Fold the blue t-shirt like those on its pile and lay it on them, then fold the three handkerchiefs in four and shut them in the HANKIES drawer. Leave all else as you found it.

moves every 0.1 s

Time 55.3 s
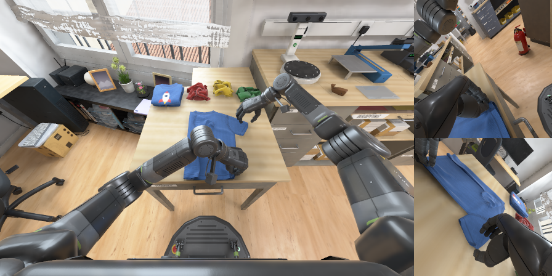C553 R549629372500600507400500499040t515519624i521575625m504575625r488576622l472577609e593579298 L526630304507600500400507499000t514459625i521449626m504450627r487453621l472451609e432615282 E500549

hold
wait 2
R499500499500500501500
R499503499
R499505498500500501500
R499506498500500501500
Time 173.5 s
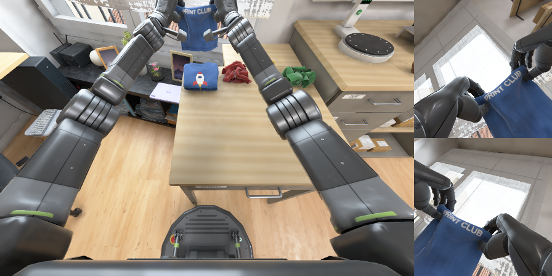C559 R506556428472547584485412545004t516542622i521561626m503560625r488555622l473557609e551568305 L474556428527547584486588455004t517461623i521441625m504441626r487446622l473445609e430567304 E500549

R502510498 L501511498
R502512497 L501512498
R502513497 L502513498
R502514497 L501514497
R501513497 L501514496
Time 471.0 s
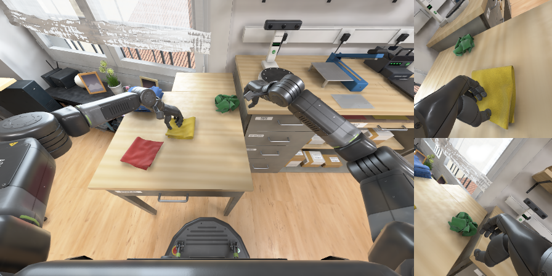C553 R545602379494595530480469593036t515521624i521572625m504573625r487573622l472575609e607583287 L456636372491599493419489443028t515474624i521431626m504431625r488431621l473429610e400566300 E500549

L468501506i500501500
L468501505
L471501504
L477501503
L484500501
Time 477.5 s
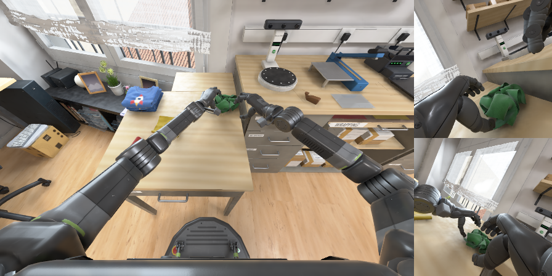C553 R537612376455578543469441575056t515511624i521582625m504583625r487583622l473586609e613590275 L513627410542575551480563425070t515496624i521411625m504411625r487411622l472409608e448595301 E500549

L502502502
L504506504
L504506503
L501504501
R498498499 L500501500
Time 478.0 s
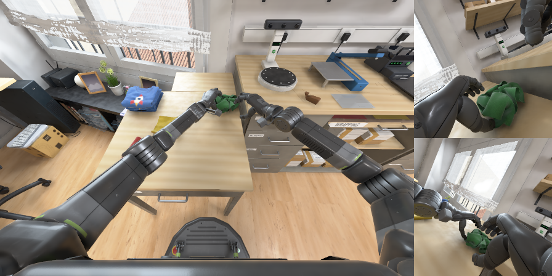C553 R537612376455578543469441575056t515511624i521582625m504583625r487583622l473586609e613590274 L515630412542575551480563425070t515496624i521411625m504411625r487411622l472409608e454592302 E500549

L498501499
L496501496
L494501493
L490500490
L487499487
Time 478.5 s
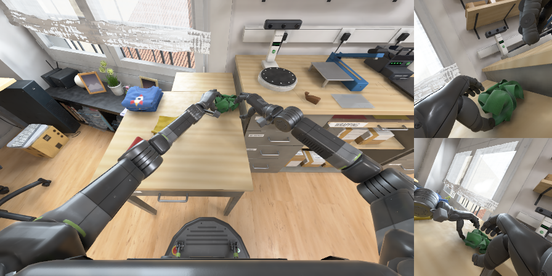C553 R537612376455578543469441575056t515511624i521582625m504583625r487583622l473586609e613590275 L512631409542575551480563425068t515494624i521411625m504411625r487411622l472409608e450596300 E500549

L485499486t499503500
L486499485t499504500
L487499485
L487500486
L487500486t499503500
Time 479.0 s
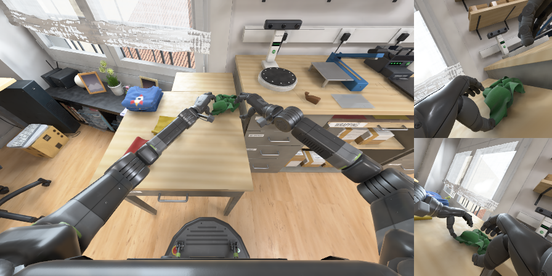C553 R537611376455578543469441575056t515511624i521582625m504583625r487583622l473586609e613590275 L506631402542574552480563425069t515495625i521411625m504411625r487411622l472409608e438604295 E500549

L487500486t499504500
L487500486
L487500486
L487500486t499504499
L487501486t499504499
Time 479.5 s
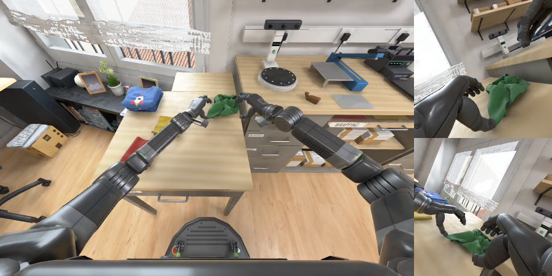C553 R537612376455578543469441575056t515511624i521582625m504583625r487583622l473586609e613590275 L499630395542574552480563425069t515495625i521411625m504411625r487411622l472409608e429609289 E500549

L487501486t499504499
L487500487
L489500489t499505499
L491500491
Lt499504500
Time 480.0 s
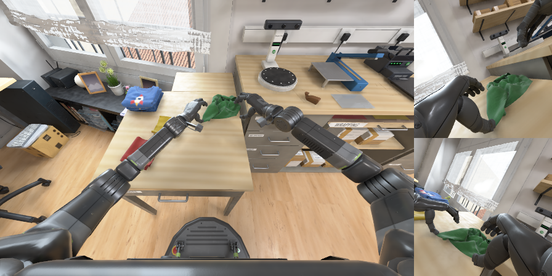C553 R537611376455578543469441575056t515511624i521582625m504583625r487583622l473586609e613590275 L494630390542575552480563425070t515496624i521411625m504411625r487411622l472409608e423612284 E500549

L498500498
hold
hold
R499500499 L496501498
R498501498501500500500 L491501496
R497502497 L487501494
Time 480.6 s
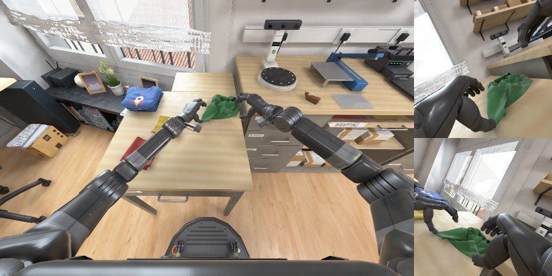C553 R537612376455578543469441575056t515511624i521582625m504583625r487583622l473586609e613591275 L493630389542575551480563425069t516495625i521411625m504411625r487411622l472409608e420612283 E500549

R496501497501499499500 L485500492
R497502497501499499500 L485500491
R497502497502500499500 L486501489
R497503496502500499500 L487501488t498504499
R497503496501500498500 L488501488
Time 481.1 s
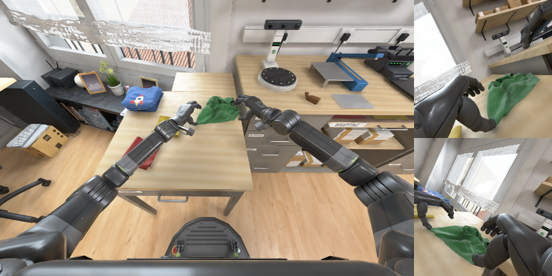C553 R535614375456578545468440573056t515511624i521582625m504583625r487583622l473586609e612593274 L486630384542574552480563425070t516495624i521411625m504411625r487411622l472409608e413612278 E500549

R497502497501499498500 L489500487
R497503497501499499500 L490500485
R497502497502500499500 L491500483
R497503497502500499500 L492500483
R497502497 L494500485t499504500
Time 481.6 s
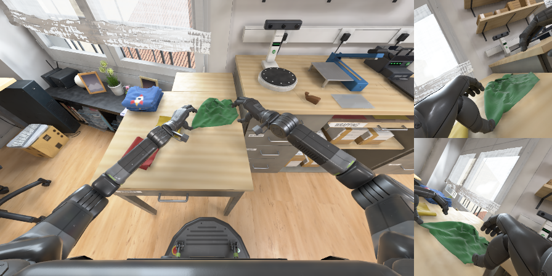C553 R534616374457578546466439571056t515511624i521582625m504583625r487583622l473586609e612595273 L481630376542575551480563425070t514496624i521411625m504411625r487411622l472409608e408614272 E500549

R498501498 L496501488
L498501493
hold
R500499499
Lt500504500
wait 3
Lt500505500
hold
hold
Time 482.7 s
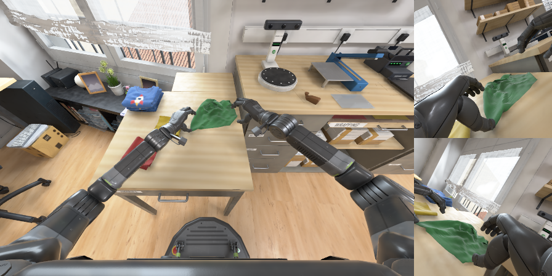C553 R534616373457578546466439571056t515511624i521582625m504583625r487583622l473586609e611596272 L480630373542575551480563425069t515495625i521411625m504411625r487411622l472409608e406615269 E500549

hold
R496502503
R492506507
R487510510501501501500 Lt500505499
R485512512501502502500
R485514512500503503500
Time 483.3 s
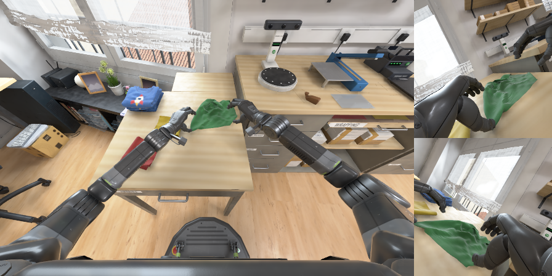C553 R529620377457577547468438571056t515511624i521582625m504583625r487583622l473586609e605600275 L480630373542575551480563425069t515495625i521411625m504411625r487411622l472409608e406615269 E500549

R486513512
R486514510500502502500 Lt500505499
R488513510500503502500 L500500499
R490513508499503502500
R493511506 Lt500505500
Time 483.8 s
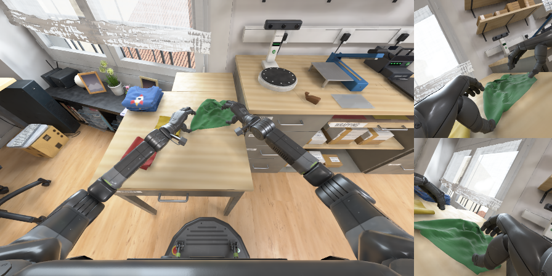C553 R523628383456575548473437573056t515511624i521582625m504583625r487583622l473586609e595607278 L480630373542575551480563425070t515496624i521411625m504411625r487411622l472409608e406615269 E500549

R496509503500501501500
R498507501
R498504499
R499502499 Lt500504500
hold
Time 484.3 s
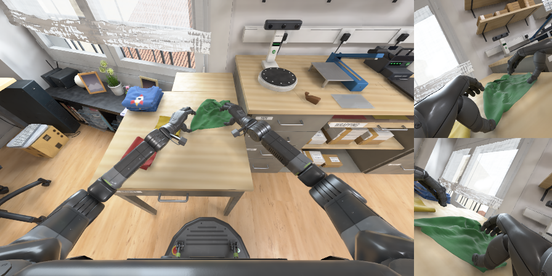C553 R521632384455575549475437573056t515512624i521582625m504583625r487583622l473586609e592608278 L480630373543575551480563425070t515496624i521411625m504411625r487411622l472409608e406615269 E500549

hold
Lt499503499
Rt500498500
R500500499t500498501
R501500495 L501501497
R502500491 L501500494
R502500487 L502500491t499503500
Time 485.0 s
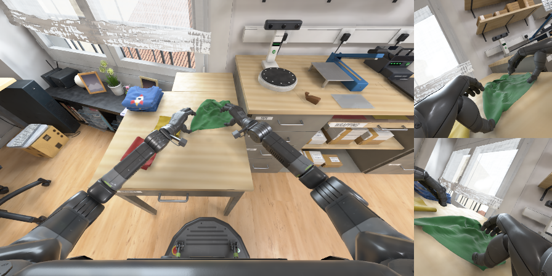C553 R522632382456575549475437573055t515513625i521582625m504583625r487583622l473586609e593609277 L480630372542575551480563425070t515496624i521411625m504411625r487411622l472409608e406615268 E500549

R502500484t499495500 L502500490t500503500
R503500482 L502500489
R503500482 L502500488
R503500482t499494499 L502500488
R503500482 L502500488t500503500
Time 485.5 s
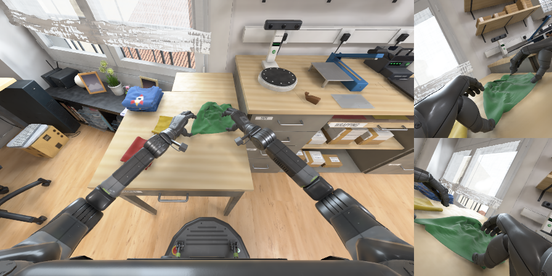C553 R524632374456575549475437573055t515512624i521582625m504583625r487583622l473586609e596613269 L481631366542575551480563425069t515495624i521411625m504411625r487411622l472409608e406618264 E500549

R503500482t499494499 L502500489
R503500482t499494500 L502500489
R503500482 L502500488
R503500482t500495500 L502500488
R503501482t500495500 L502500489e499502493
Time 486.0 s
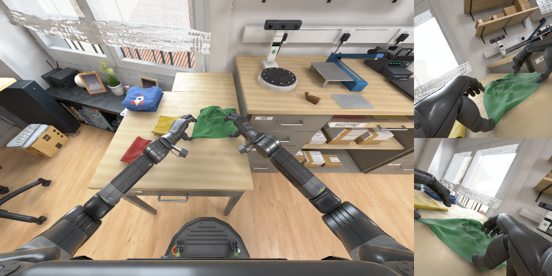C553 R525631365456575549475437573057t515511624i521582625m504583625r487583622l473586609e599615261 L482631360542575551480563425069t515495624i521411625m504411625r487411622l472409608e406620259 E500549

R503501483 L502499489e499501493
R503501482 L502499489e499502492
R503501482 L502500489e500503491
R504501482 L502500489
R503501483 L502500489t501503500
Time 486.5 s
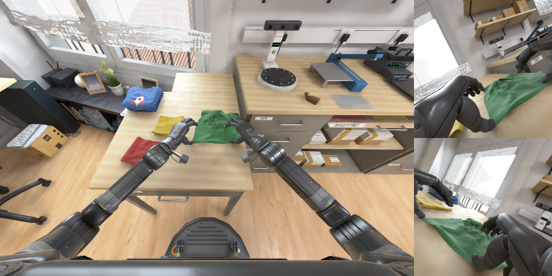C553 R527632356456575549475437573057t515511624i521582625m504583625r487583622l473586609e601617253 L483631355542575551480563425069t515495624i521411625m504411625r487411622l472409608e405621255 E500549

R503501483 L502500489
R503501483 L502500489
R502501485 L502500491t500503500
R502501489t499495501 L501500493
Lt499503500
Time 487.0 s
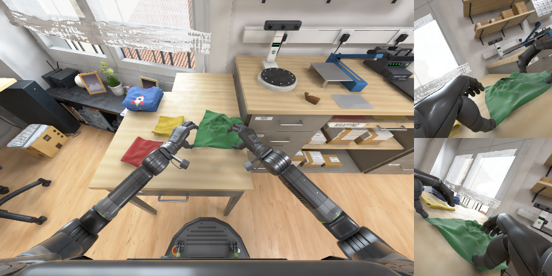C553 R529632349456575549475437573056t515511625i521582625m504583625r487583622l473586609e603617246 L484631350542574551480563425070t516495625i521411625m504411625r487411622l472409608e405622251 E500549

R500501498 L500500499
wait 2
Lt498503500
R500501502t500493499 L500500502 B499500500
R500501503 L500500504 B497500500
R499501505t499493499 L499500505t498503499 B495499500
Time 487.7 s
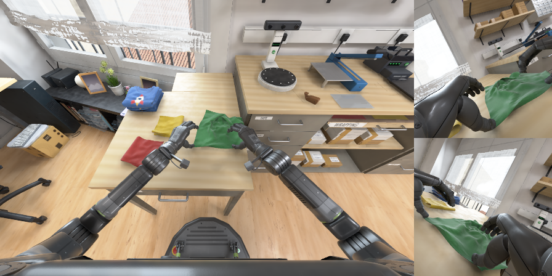C553 R529632349456575549475437573056t516511624i521582625m504583625r487583622l473586609e603617246 L484631351543575551480563425070t515496625i521411625m504411625r487411622l472409608e405622251 E500549

R499501506 L499501507t498503499 B493499500
R499501508 L499501509 B491499500
R499501510 L499500510 B490499501
R498501512 L499500512 B488499501
R499501513 L499500514 B487499500
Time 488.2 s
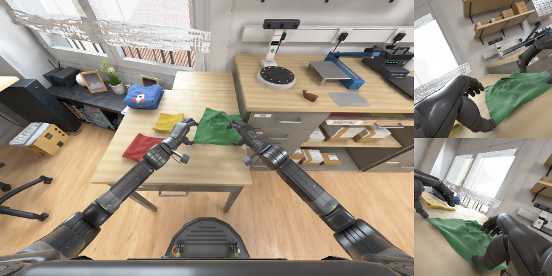C553 R528632355455575549475437573057t515510624i521582625m504583625r487583622l473586609e602617251 L484631356543575551480563425070t515496624i521411625m504411625r487411622l472409608e406621256 E500549

R499501514 L499500514 B486498500
R499501515 L499500515 B485498501
R499501516 L499500516 B484498501
R499501516t498495500 L499500516 B484498500
R498501516 L499500516 B483498500
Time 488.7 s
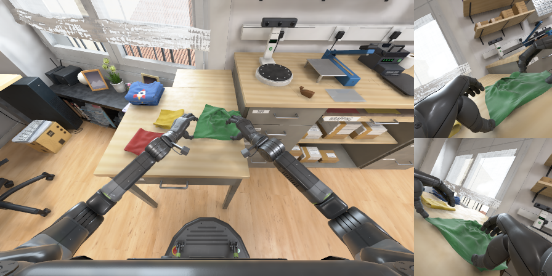C553 R528632363455575549475437573057t516510624i521582625m504583625r487583622l473586609e601615258 L483631364542575551480563425070t515496624i521411625m504411625r487411622l472409608e407619262 E500549

R499501516 L499500516 B484499500
R499501515500501500500 L499500515 B484499501
R499501515t498495500 L499500515 B485498501
R499501514 L499500514 B485498501
R499502513 L499500513 B487499500
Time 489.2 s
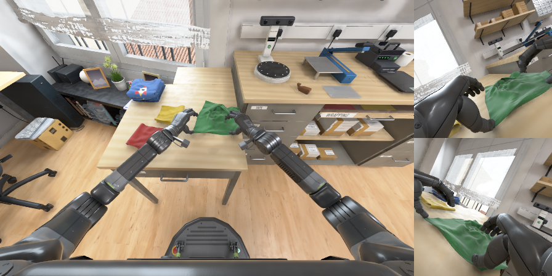C553 R527632371456575549475437574057t515510624i521582625m504583625r487583622l473586609e599613265 L483631372543575551480563425070t514495624i521411625m504411625r487411622l472409608e408617269 E500549

R499501511 L499500512 B488499500
R499501510 L499500510 B490499500
R499501509 L499500508t500503500 B491499500
R500501507 L500500506 B493499500
R500501504 L500500505 B495499500
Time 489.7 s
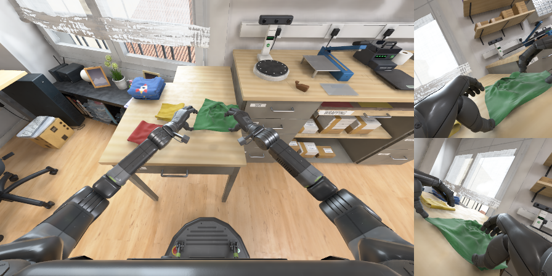C553 R527632375456575549475437574057t515511624i521582625m504583625r487583622l473586609e598612269 L482631377542575551480563425069t515495624i521411625m504411625r487411622l472409608e409615272 E500549

R500501502 L500500503500501500500
L500500501 B499500500
hold
hold
hold
R500499499 L504496503
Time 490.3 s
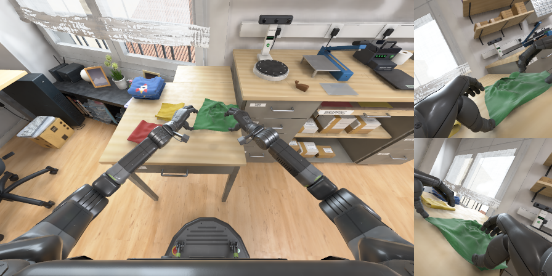C553 R527632375456575549475437574057t515511624i521582625m504583625r487583622l473586609e598611269 L482631377543575551480563425070t515496624i521411625m504411625r487411622l472409608e408614273 E500549

R500500499 L507493506
L509495508t500502500
R500501499 L509499508t500499500
L507503505t500498500
R500502498 L503504501
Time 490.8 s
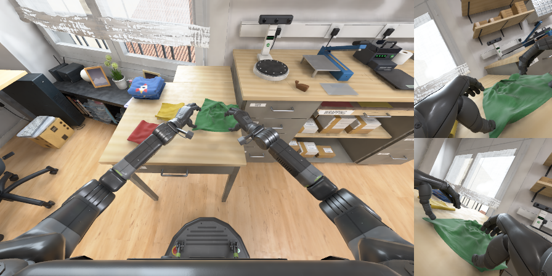C553 R527632375456575549475437574057t515510624i521582625m504583625r487583622l473586609e598611269 L486631381543575551480563425071t515497624i521411625m504411625r487411622l472409608e412613276 E500549

R501502496t498496499 L502503496
R503501492 L503501493
R505501488t499495500 L505500488t500501500
R507501485 L506500485
R508501484 L507500484t501503500
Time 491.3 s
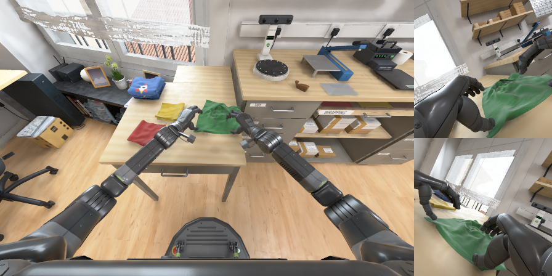C553 R529632370456575549475437574056t514512624i521582625m504583625r487583622l473586609e600612265 L489631376543575551480563425068t515494624i521411625m504411625r487411622l472409608e413616273 E500549

R508500484 L507500483
R507501484t500494500 L507500483
R507501485 L507500484t500504500
R507501484 L507500484
R507501484 L507500484t500505500
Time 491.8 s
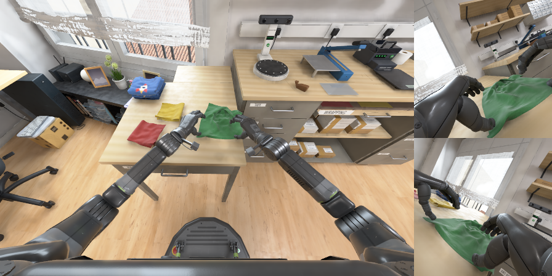C553 R533632363456575549475437574056t515511624i521582625m504583625r487583622l473586609e604612258 L492631368543575551480563425068t515494625i521411625m504411625r487411622l472409608e415621267 E500549

R507501484 L507500484
R507501485t499494500 L507500485t500505500
R507501485 L507500484
R507501485t499494500 L506501485
R506501487 L505501487t500505499
